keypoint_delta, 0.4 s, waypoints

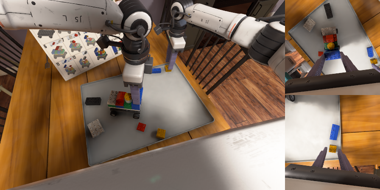R 139 479 507, 0 100 0, -12 0 99, 44. L -17 394 265, 0 100 0, 13 0 99, 62. Base. Head -14 57. Camera 1289, 0 84 55, 100 0 0

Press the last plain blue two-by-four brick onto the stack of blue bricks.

R500500500500500500500500500 L497504500497499491499499510 B500500500
